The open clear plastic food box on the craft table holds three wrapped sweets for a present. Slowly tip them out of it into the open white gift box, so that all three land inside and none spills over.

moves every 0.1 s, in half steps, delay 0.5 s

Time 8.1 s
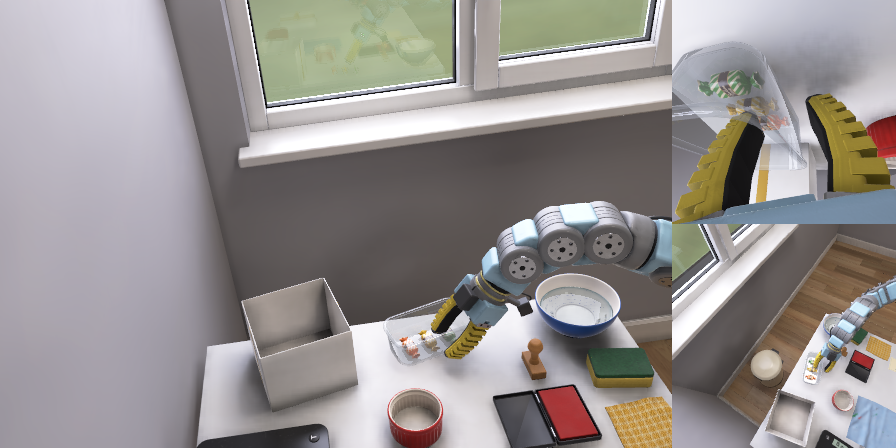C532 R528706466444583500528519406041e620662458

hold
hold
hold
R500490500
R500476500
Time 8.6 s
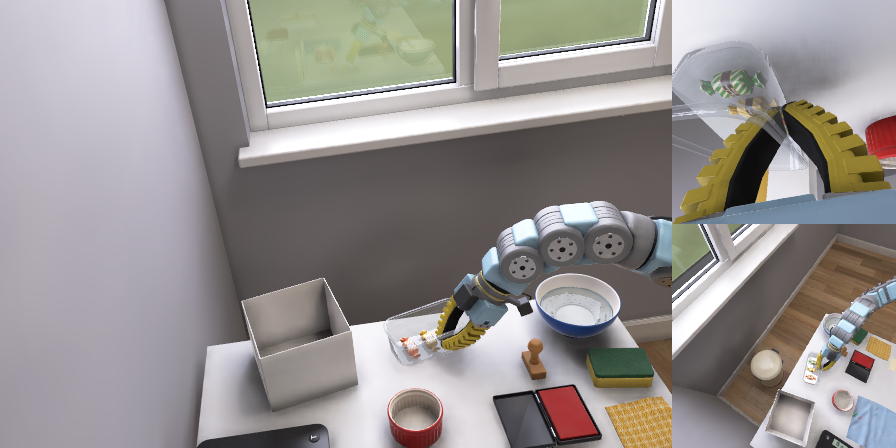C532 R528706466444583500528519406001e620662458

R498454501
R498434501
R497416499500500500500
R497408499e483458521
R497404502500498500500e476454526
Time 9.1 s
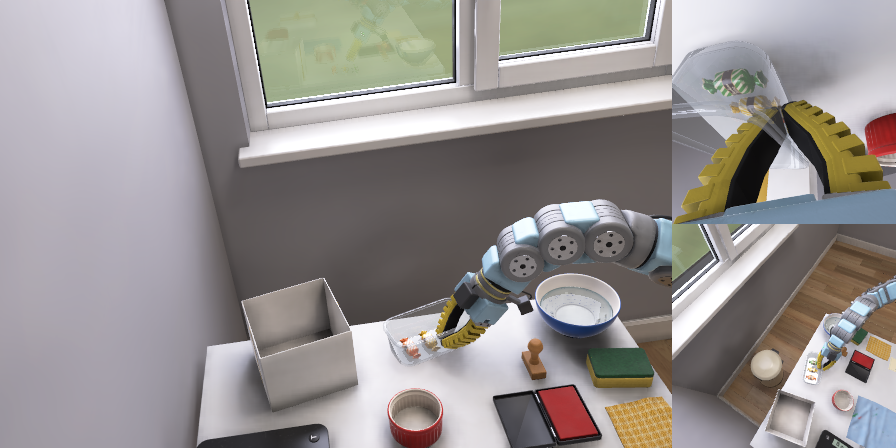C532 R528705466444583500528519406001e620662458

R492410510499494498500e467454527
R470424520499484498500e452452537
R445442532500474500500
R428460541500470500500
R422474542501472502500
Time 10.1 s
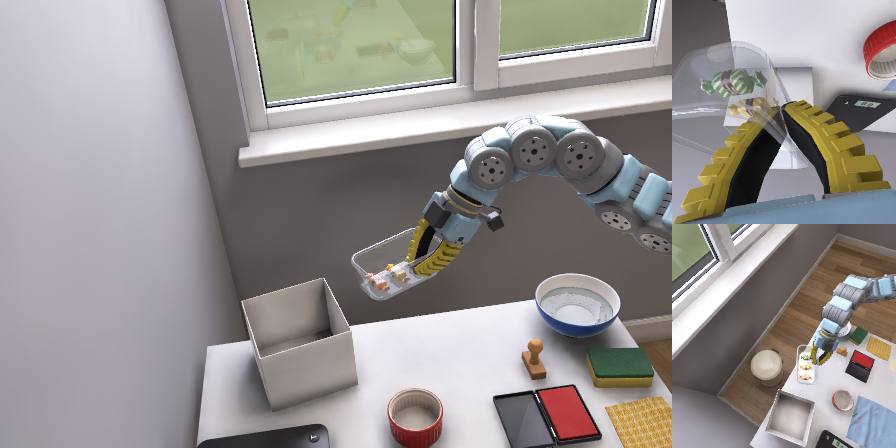C532 R513667476445583487548518414000e598639473

R422484538528484498500e410446476
R431482534529486497500e421446476
R446482527532490498500e438454469
R467488519528494498500
R481490508519498499500
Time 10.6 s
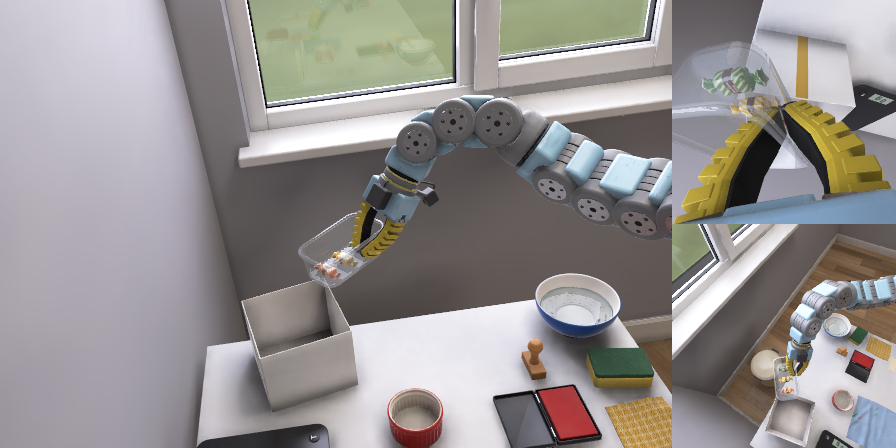C532 R490664487450585482565523427000e573623474

R495498503512500499500
hold
hold
hold
hold
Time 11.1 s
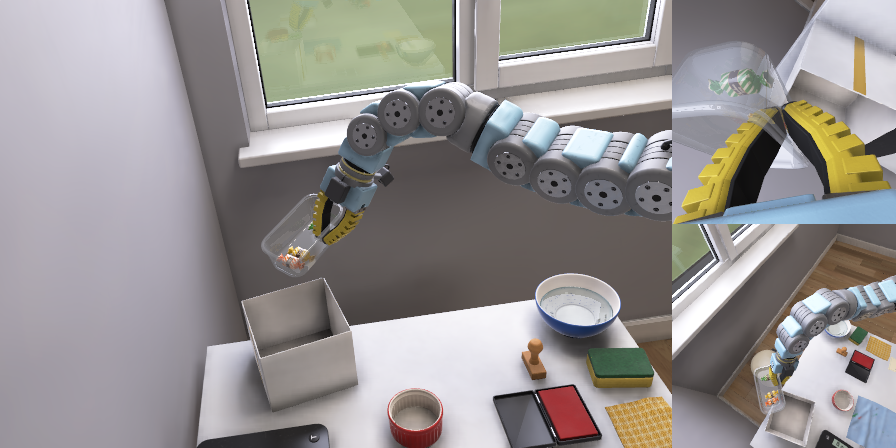C532 R477660493453588497572536440000e558612469

hold
hold
R499498498503500501500
R499496498509500499500
R500494500518500498500
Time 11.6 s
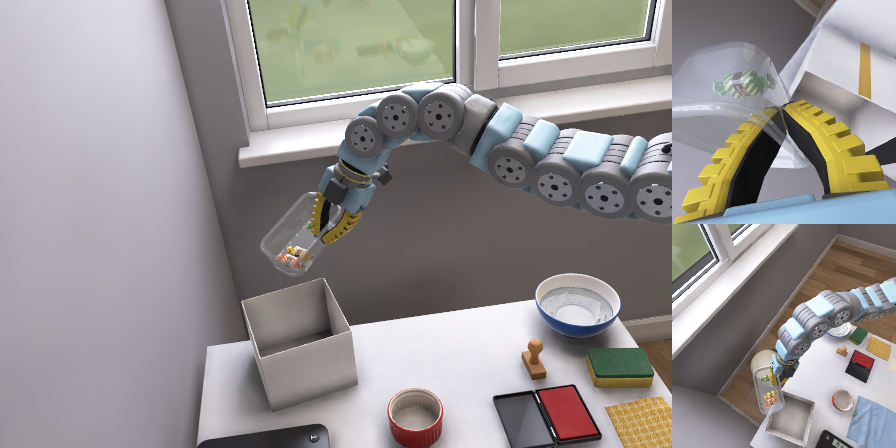C532 R477660493453588500571538441001e558613467

R500490500525500498500
R499488498528500498500
R498488497531500499500
R499492496531500499500
R499496496529500497500
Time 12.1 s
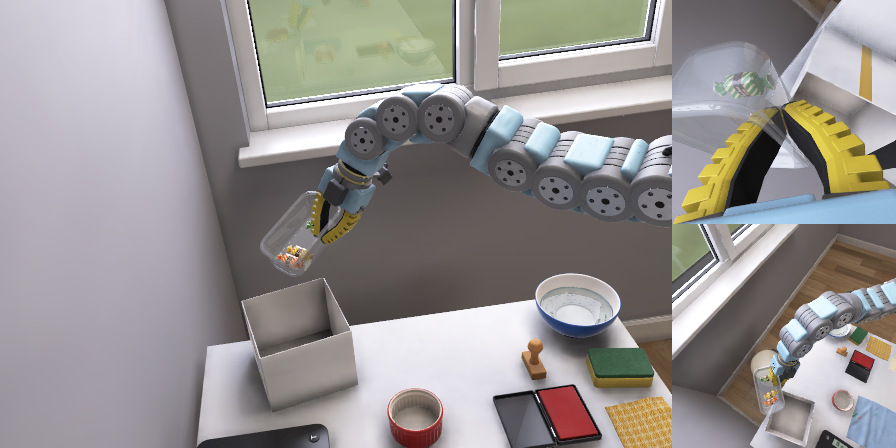C532 R477660493454589504572540443001e557613465

R498496494529500497500
R497496492531502499500
R499498491532502498500
R499500491532500498500
R498502489531500499500
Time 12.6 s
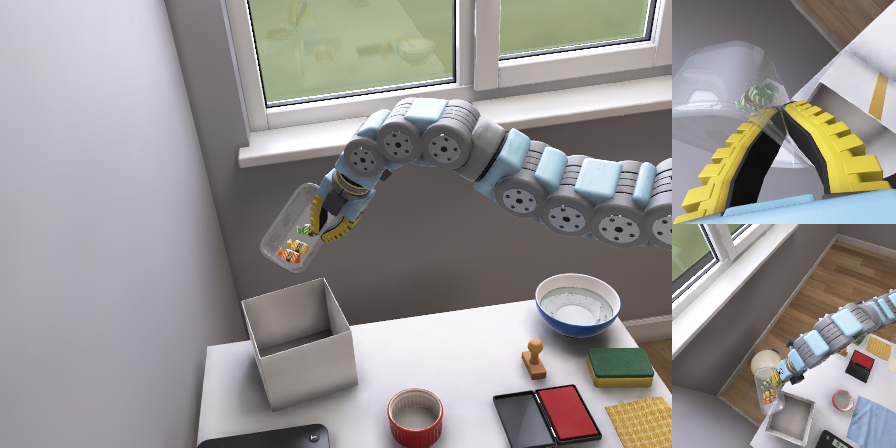C532 R477657492455585528573552456001e557618455

R499504488529500497500
R498502487529500497500
R498500487531500499500
R500502486528500498500
R500504486526500499500
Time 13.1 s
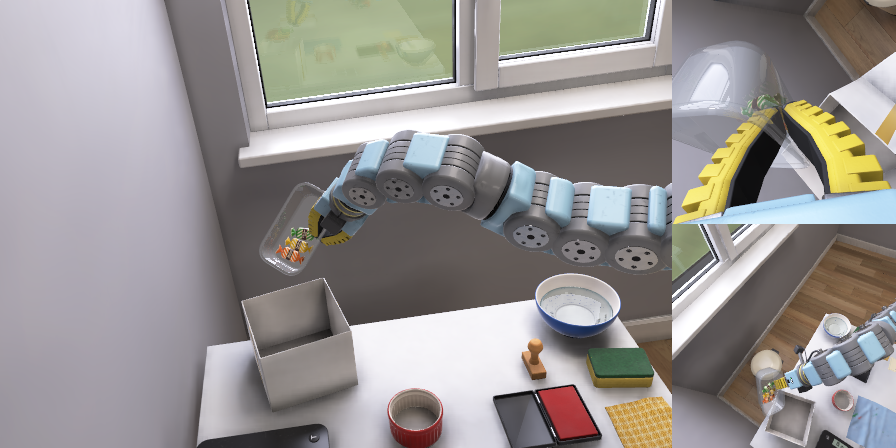C532 R477657489458574553574562474001e557625440

R498502487526500499500
R498500487525500498500
R498500487523500499500
R499502488521500498500
R501500487521500498500
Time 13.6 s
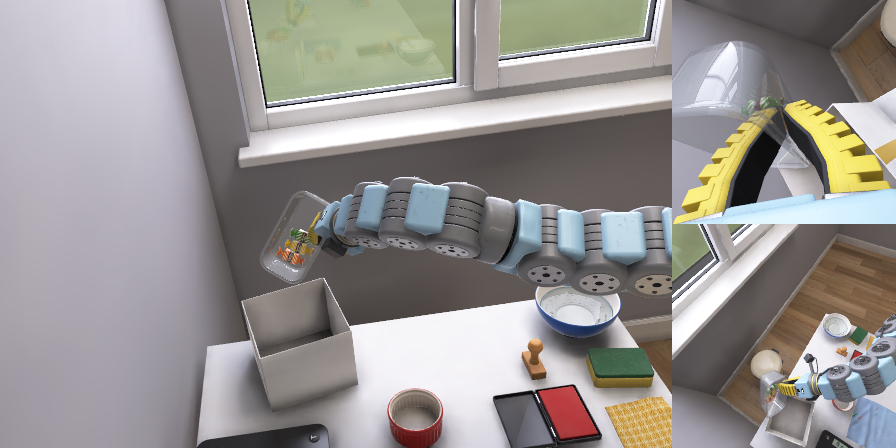C532 R476658486459558570576565491001e558631428

R497496485521500498500
R498500487519500499500
R499500488517500501500
R501498490516500499500
R498496489518500498500
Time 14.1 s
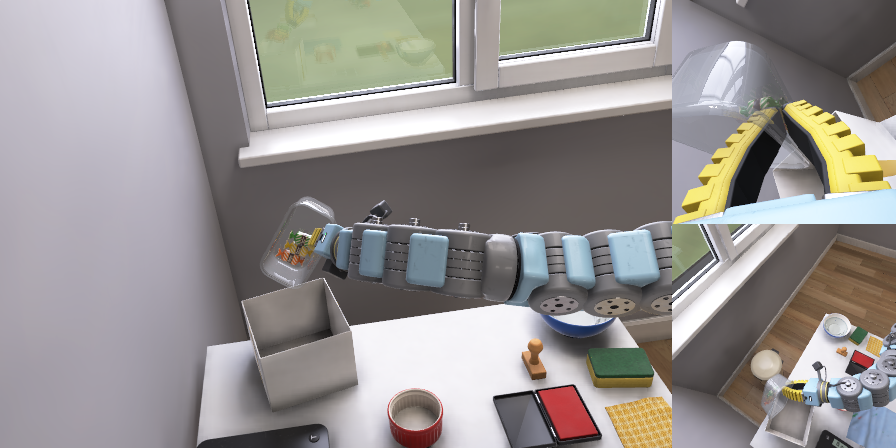C532 R476658483460544580577564503001e558635421

R498498489518500498500
R501500487518500498500
R499498488516500499500
R498498487516500499500
R499498488519502499500
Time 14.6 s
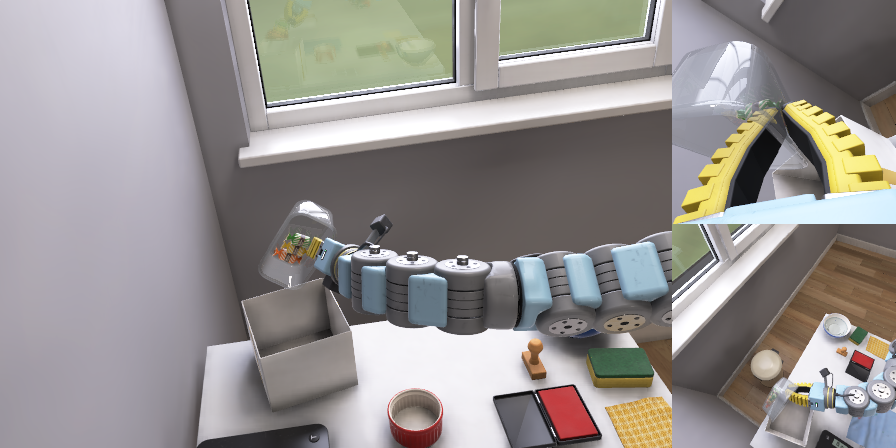C532 R476658480460530587578561515000e558638414

R499496488519500499500
R498498489516500499500
R499498488516500499500
R498498489516500499500
R499502488516500499500
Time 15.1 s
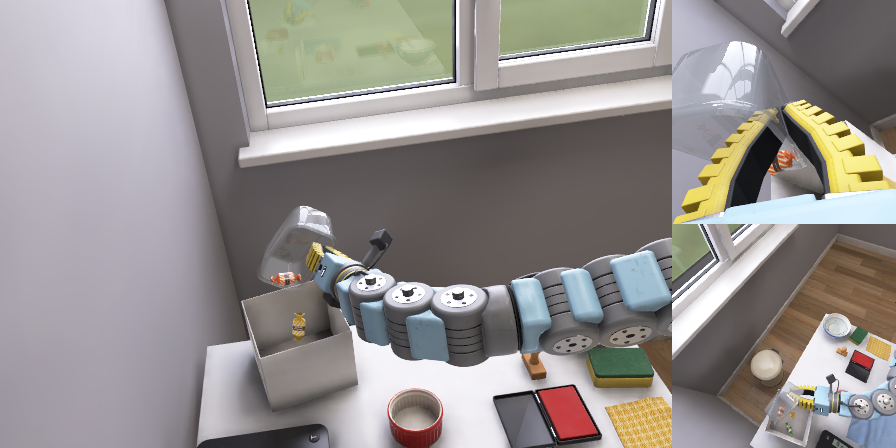C532 R476657476461513591579556526000e557640406

R499502491515502497500
R498500489513500498500
R498496494509500499500
R499498496504500499500
hold
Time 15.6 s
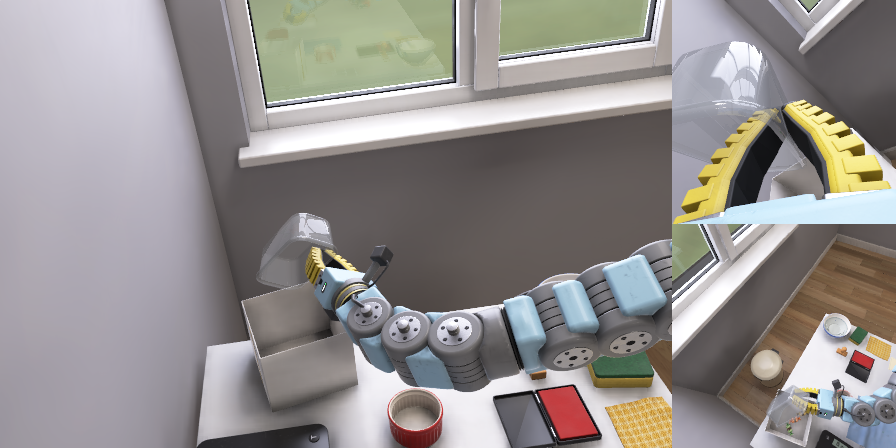C532 R476657473461499592579551535000e555642402

hold
hold
hold
hold
Re502510503
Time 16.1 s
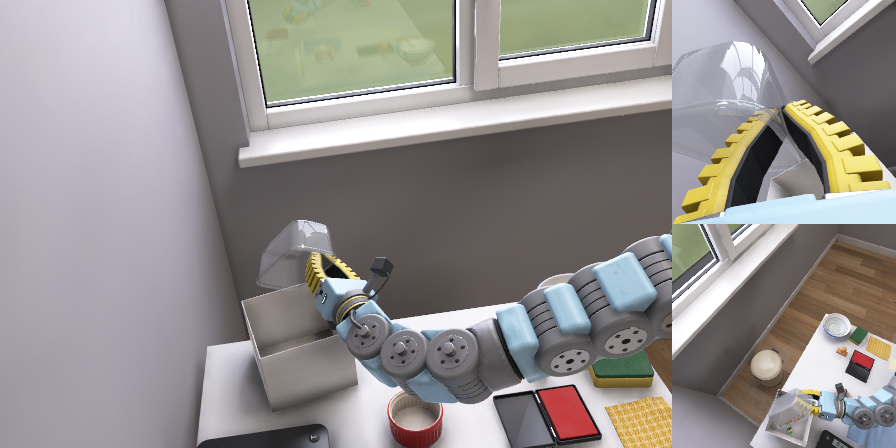C532 R475657471461493592580547538000e554642401

Re506516508
Re507516510
R501500502503500501500e507514510
Re506514508
hold
hold
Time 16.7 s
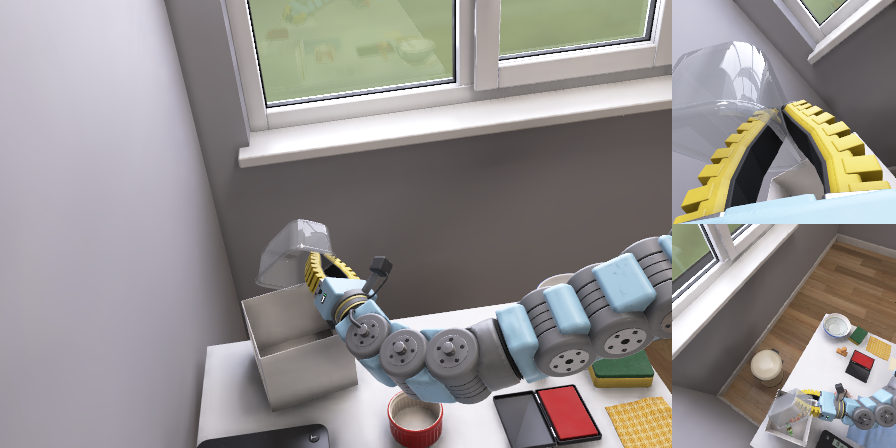C532 R475657471461493592580547538000e554643402

R501500504496500501500e506508513
R501500509488500501500
R503500519479500502500
R502500518472500504500
R501500523467500505500
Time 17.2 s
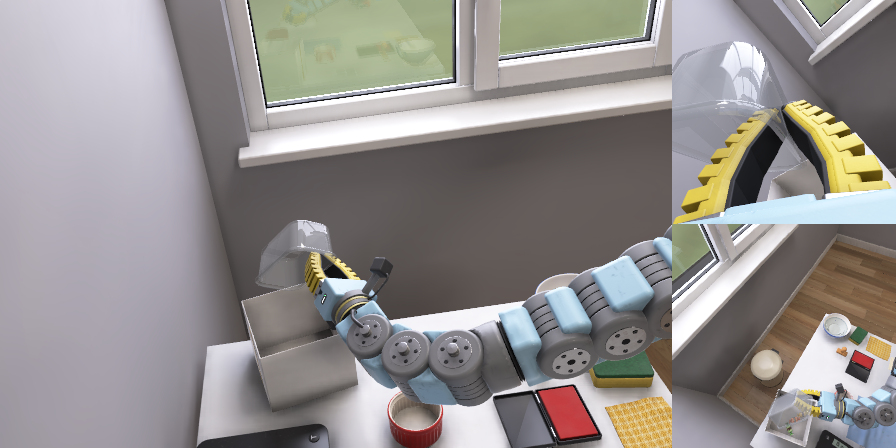C532 R475657471461492592580547538000e555646403

R501502526466500503500
R502504525465500504500
R504506524463500503500
R502502525463500503500
R501500523466500503500
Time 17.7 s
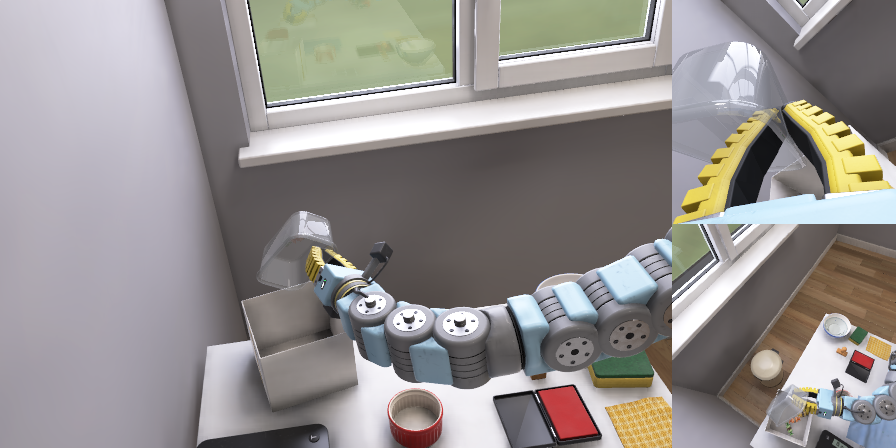C532 R476657475461512591579556526000e558646408

R501498523465500504500
R502500521463500503500
R500498522463500503500
R501496519463500503500
R505496518463500503500
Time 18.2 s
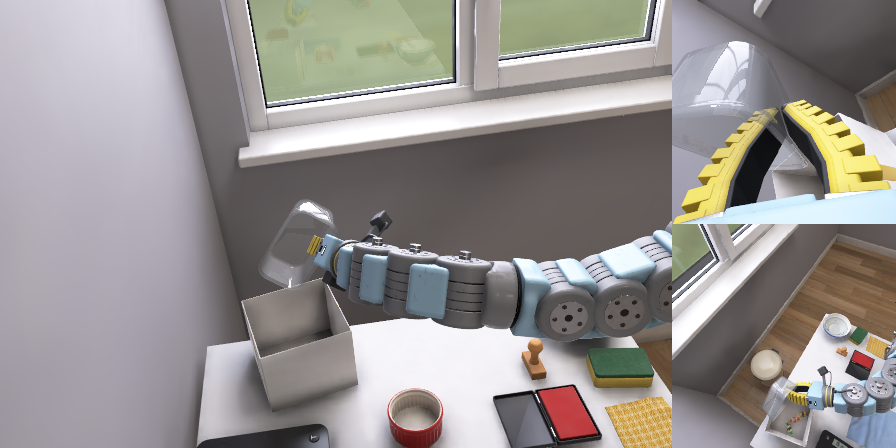C532 R476658482460541582577564506000e557639416

R510496515463500503500
R518498509463504503500
R527498501463506503500
R540500495463508503500
R548502489465510504500
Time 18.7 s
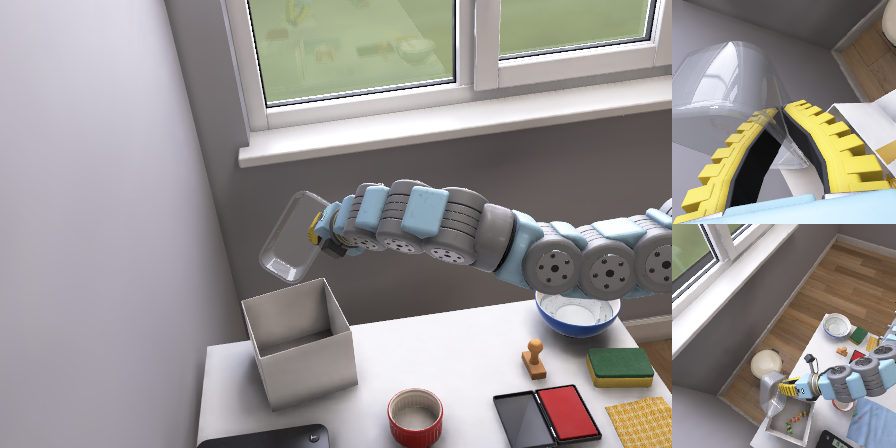C532 R477657487458563566575564486001e556631425

R558508486466514503500
R563508479468516502500
R567510477469516504500
R569514473467518505500
R569518471467518505500
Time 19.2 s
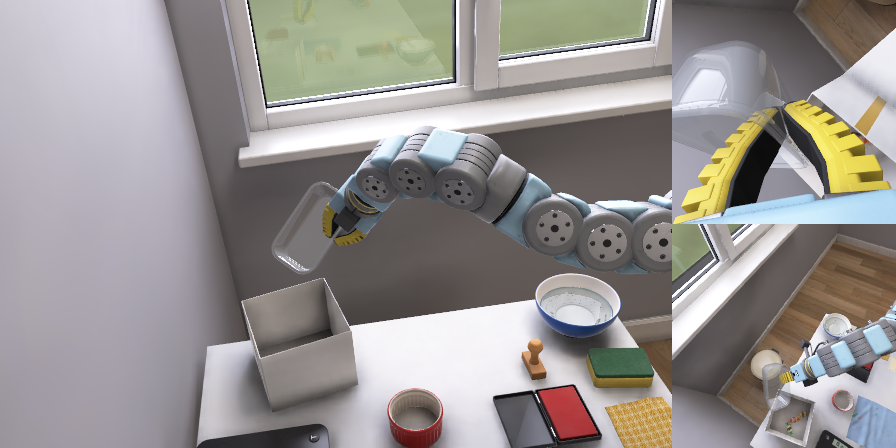C532 R486657487457581540570558459000e561624435

R568522469469518504500e531498467
R567526467470518506500
R562526466469520508500e533496463
R557532467469520508500
R553534467471518510500
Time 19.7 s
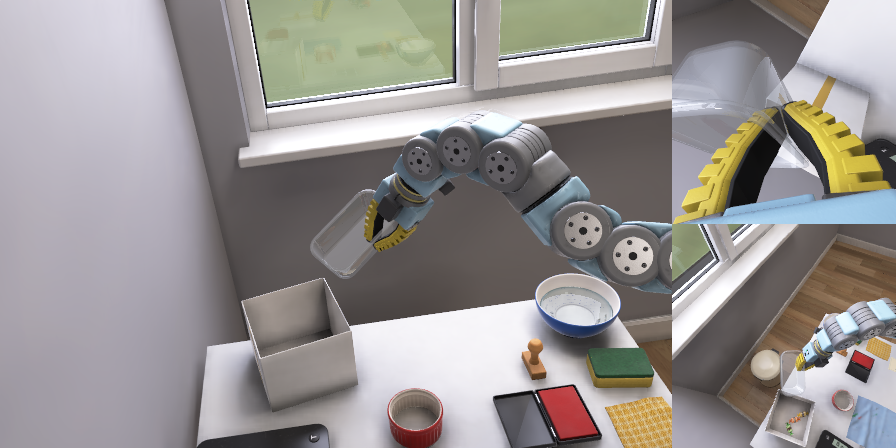C532 R503658481456587523560547435000e568626432

R547542466473518511500e538532474
R541546468476520511500e540538473
R527568472484518506500e541556475
R515588483492512503500e541566482
R509602492498506501500
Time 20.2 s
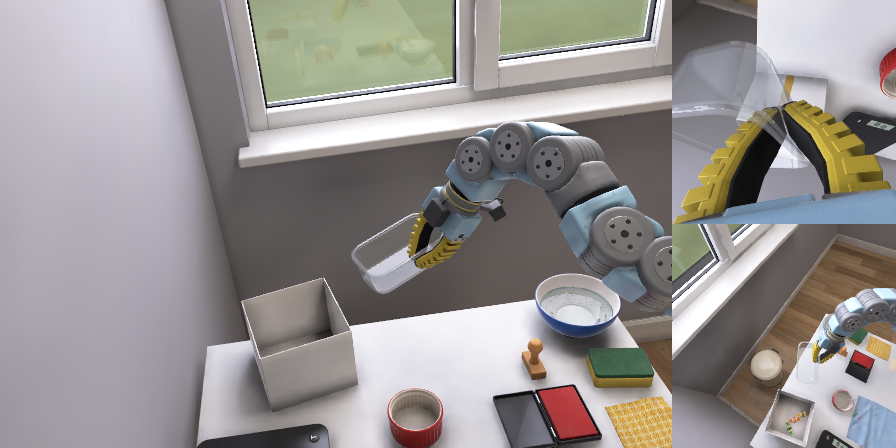C532 R520665473450586506543531415000e577626422

R506600498
R502588496
R502572499
R502556499
R503540498
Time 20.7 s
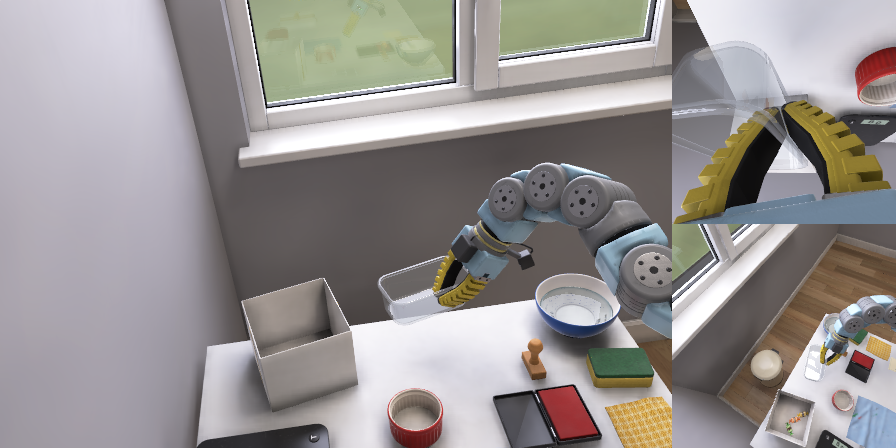C532 R527683467444583500528519406000e588639417

R502524499
R502514499
R502506499
hold
hold
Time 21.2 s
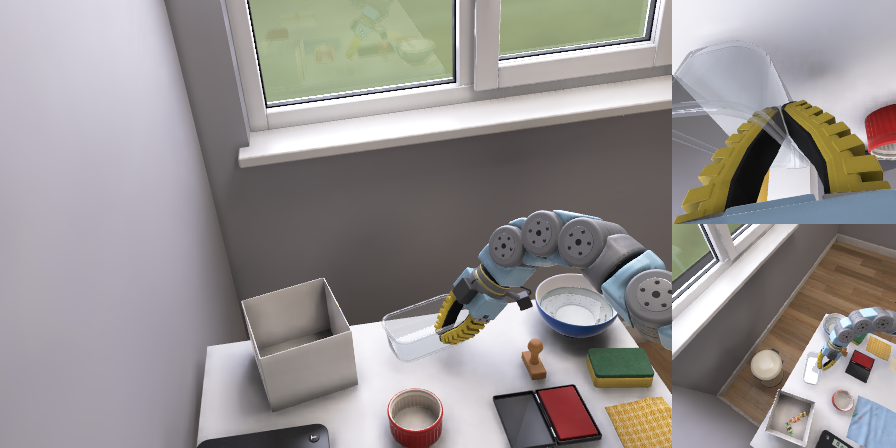C532 R528705466443582501527519406000e594652417

R502500499500500500500
hold
R500500500
hold
R500500500500500500534
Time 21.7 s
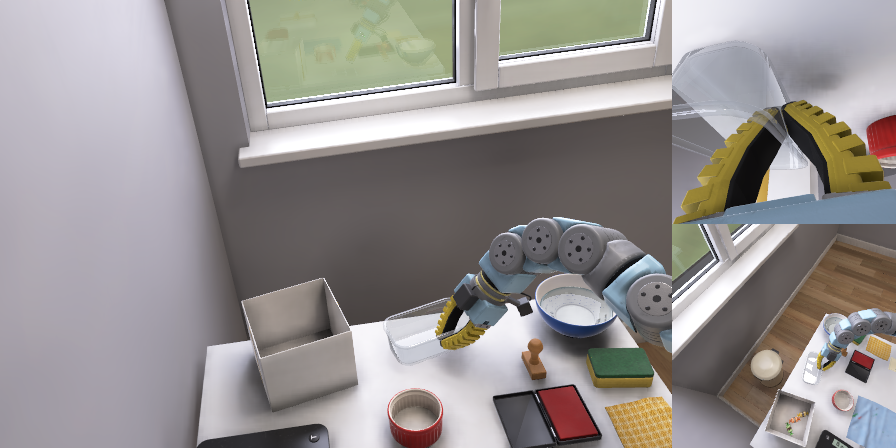C532 R528706466443582501527520406001e595652417

hold
hold
hold
hold
R506492501
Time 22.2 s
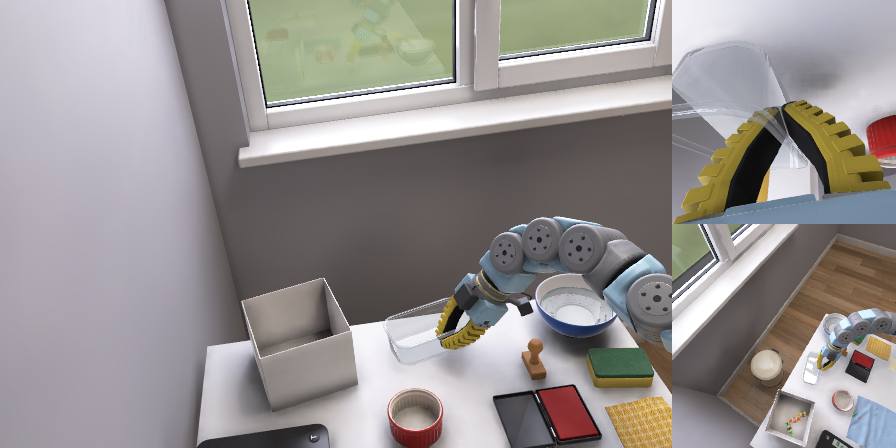C532 R528706466443582501527520406000e595652417

R513482501
R522462504
R532438508500500500540
R533426509499500498540
R530422509499500498540
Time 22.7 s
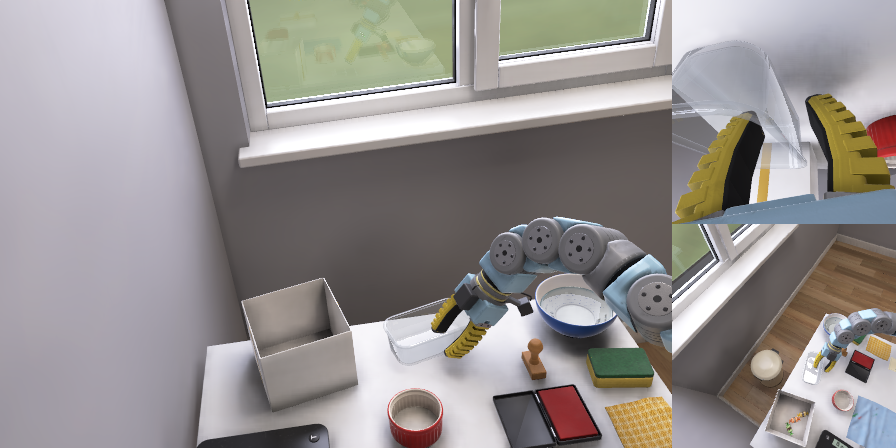C532 R528706466443582501527520406041e595652417

R524420508500500500533e483450499
R523422506e476442499
R518434505e479452504
R509454503e479458502
R506476501e485472503
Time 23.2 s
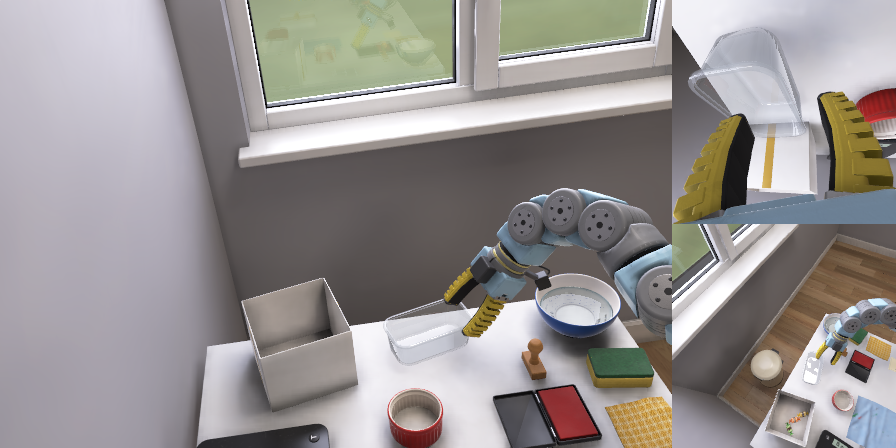C532 R536691468443582501527520406067e596648416

Re494490502
hold
R500500500
hold
hold
